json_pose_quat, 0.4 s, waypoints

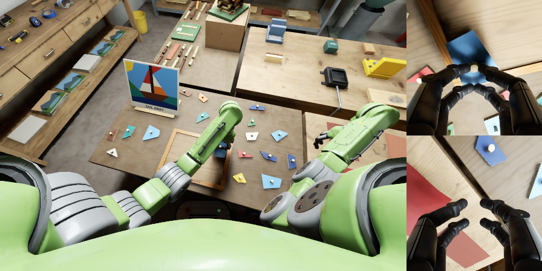R 389 -566 110, 0 0 -100, 78 62 0, 18, tips 18 -17 147, 18 17 146, -18 17 146, -18 -17 146. L 426 -95 71, -1 2 -100, 52 85 1, 9, tips 18 12 146, 18 -13 146, -18 -7 144, -18 7 144. Base. Head 0 62. Camera 98 -4 775, 47 0 -88, 0 -100 0
{"right": {"position": [0.389, -0.566, 0.110], "rotation": [0.001, -0.436, -0.900, 0.000], "gripper": 0.018, "thumb": [0.018, -0.017, 0.147], "index": [0.018, 0.017, 0.146], "middle": [-0.018, 0.017, 0.146], "ring": [-0.018, -0.017, 0.146]}, "left": {"position": [0.426, -0.095, 0.071], "rotation": [0.005, -0.272, -0.962, -0.007], "gripper": 0.009, "thumb": [0.018, 0.012, 0.146], "index": [0.018, -0.013, 0.146], "middle": [-0.018, -0.007, 0.144], "ring": [-0.018, 0.007, 0.144]}, "base": [0.000, 0.000, 0.000], "head": [0.005, 1.081]}

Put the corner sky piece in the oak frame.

{"right": {"position": [0.389, -0.565, 0.111], "rotation": [0.002, -0.435, -0.900, -0.002], "gripper": 0.019, "index": [0.018, 0.017, 0.147], "middle": [-0.018, 0.017, 0.147], "ring": [-0.018, -0.017, 0.147]}, "left": {"position": [0.426, -0.101, 0.069], "rotation": [0.004, -0.287, -0.958, 0.000], "gripper": 0.000, "thumb": [0.018, 0.007, 0.144], "index": [0.018, -0.007, 0.144], "middle": [-0.018, -0.006, 0.144], "ring": [-0.018, 0.006, 0.144]}, "base": [0.001, 0.000, 0.000], "head": [0.007, 1.079]}
